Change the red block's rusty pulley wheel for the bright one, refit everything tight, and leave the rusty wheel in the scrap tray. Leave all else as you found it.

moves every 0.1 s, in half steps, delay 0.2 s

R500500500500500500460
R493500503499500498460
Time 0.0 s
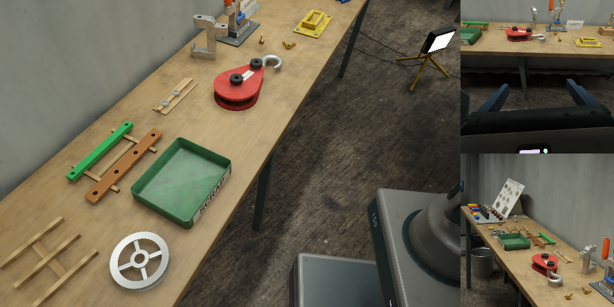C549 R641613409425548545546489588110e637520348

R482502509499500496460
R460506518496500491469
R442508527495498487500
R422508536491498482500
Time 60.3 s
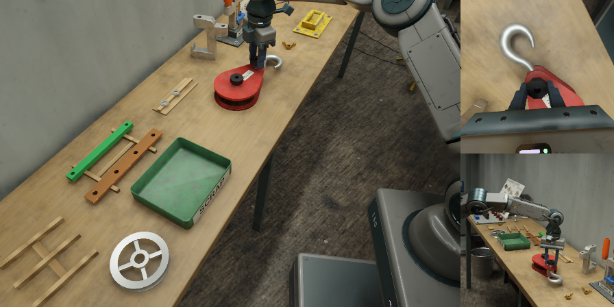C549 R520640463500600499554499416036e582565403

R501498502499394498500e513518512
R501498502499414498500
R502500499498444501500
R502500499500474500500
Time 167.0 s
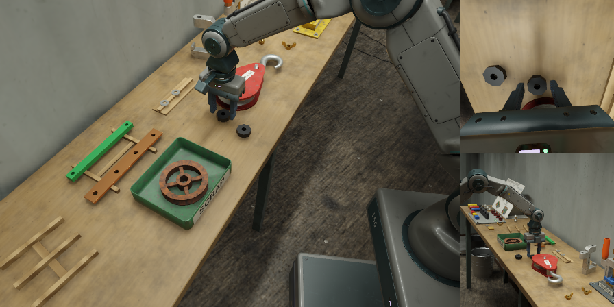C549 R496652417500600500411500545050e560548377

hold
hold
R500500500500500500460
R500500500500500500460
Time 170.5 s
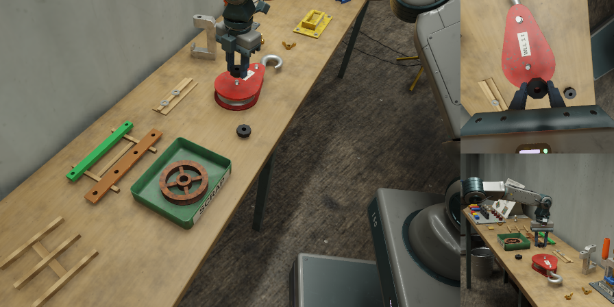C549 R505629435500600500580500441036e583555396

R501504504500474500500
R500502500500490500500
R502500499
hold
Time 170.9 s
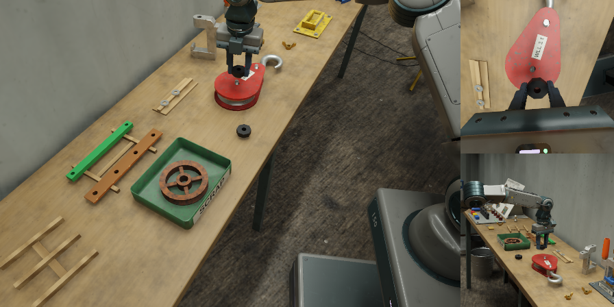C549 R506631437500600500596500474036e584557399

hold
R500504504
R497510510
R495522521
R495530526
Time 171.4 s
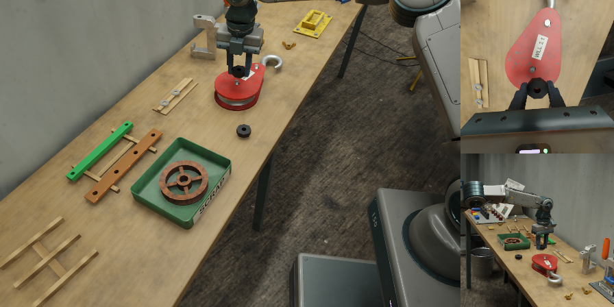C549 R506631437500600500597500474036e584558399

R496532523
R497524514
R498518507
R499516503
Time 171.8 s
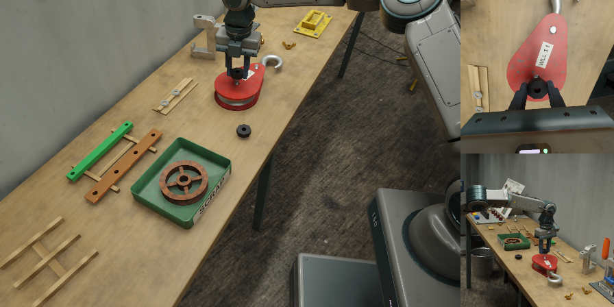C549 R505636442500600500597500474036e582562401

R500512500
R502508499
hold
R499502498
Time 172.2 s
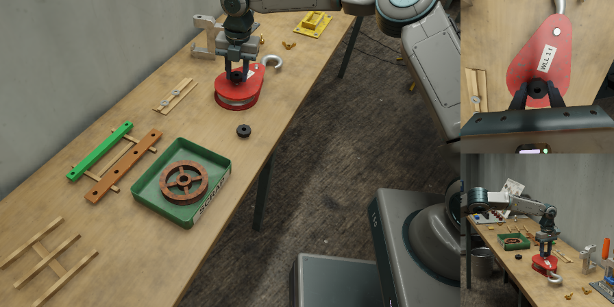C549 R505640443500600500597500474036e581564402

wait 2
R500502500500514500500e501504502
R500502500500530500500
R500502500500540500500
R500502500500540500500
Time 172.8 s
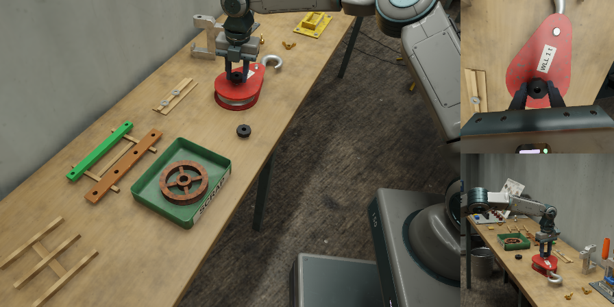C549 R505640443500600500596500471036e581564402

R499502498500540500500
R499502498500544500500
R499502498501570502500
R499502498501598502500e489486489
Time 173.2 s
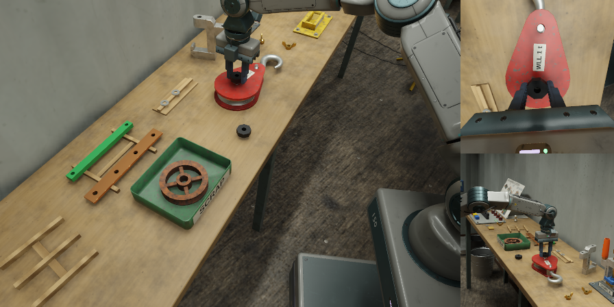C549 R505640443500600500584500446036e580563401

R499502498503616501500
R498500501503618501500
R498500501503618501500e487484483
R498500501503618501500
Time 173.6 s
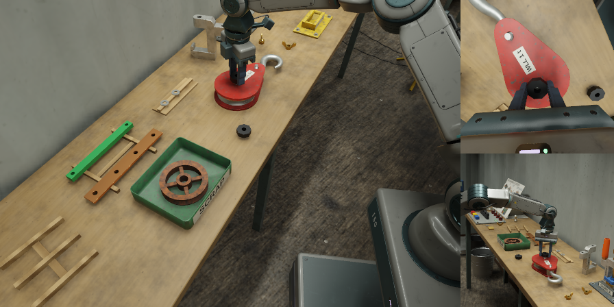C549 R505640443500600499538499407036e578561398

R498500501503618501500
R498500501504620500500
R498500501504620500500e484482480
R498500501504618500500
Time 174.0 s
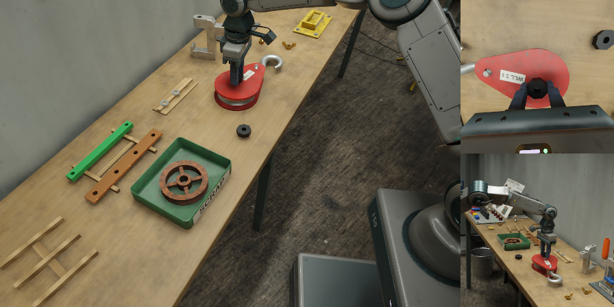C549 R505641443500600498457499410036e574558395

R498500501504618500500
R498498501504618500500
R498498501504618500500
R498498501503618501500e482490481
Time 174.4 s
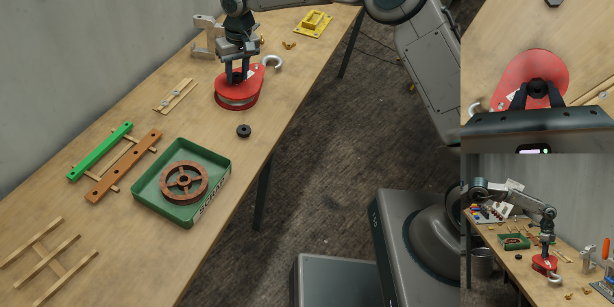C549 R505641443500600499404499472036e571555391

R498498501503618501500
R498498501503618501500
R498498501503618501500
R498498501503618501500e480492480
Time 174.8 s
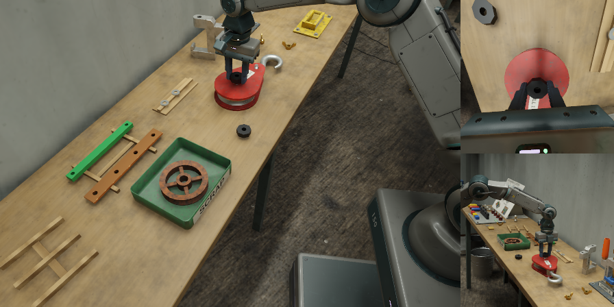C549 R505641443500600499415500552036e567553387

R498498501504618500500
R497498499504618500500
R497498499503618501500
R499496498503612501500e482496481
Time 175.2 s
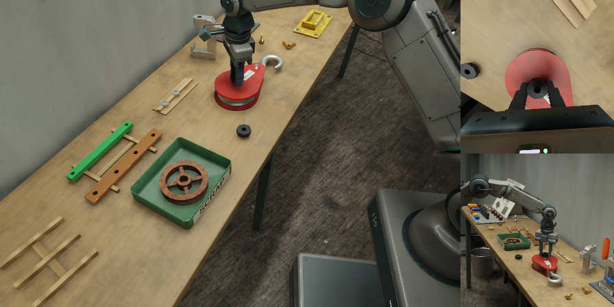C549 R505641443500600499481501598036e562552384

R499496498504582500500
R499496498504546500500
R499496498502520499500
R499496498502506499500
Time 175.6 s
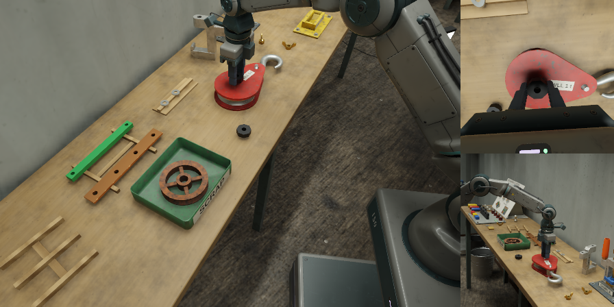C549 R505641443500600499552501585036e558552380

hold
hold
R499496498502498499514
hold
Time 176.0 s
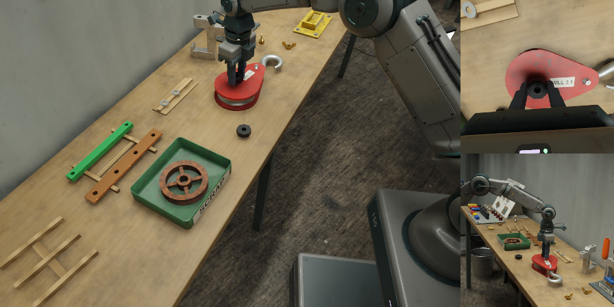C549 R505641443500600499560501580036e558552380

hold
R500502500
R500502500500492500500
R500500500500454500500
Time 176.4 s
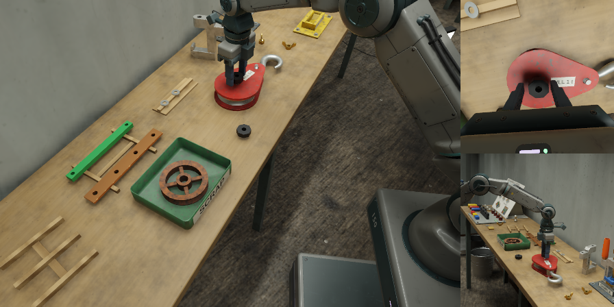C549 R505641443500600500560500580050e558551379

R502500499499412498500
R503500501499386498500e523502521
R500502500499382498500
R500500500499382498500
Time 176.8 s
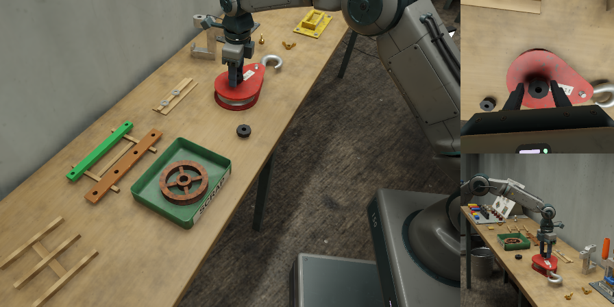C549 R505641443500600500523500597050e559551380

R499500498499382498500
R502500499499382498500e526504522
R503502501499382498500
R502502499497382499500
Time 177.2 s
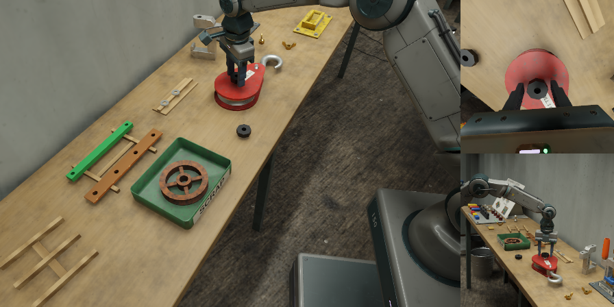C549 R505641443500600500443500582050e563552384

R499500498497382499500
R500500500499382498500e523510521
R501500502500382500500
R500502500499382498500
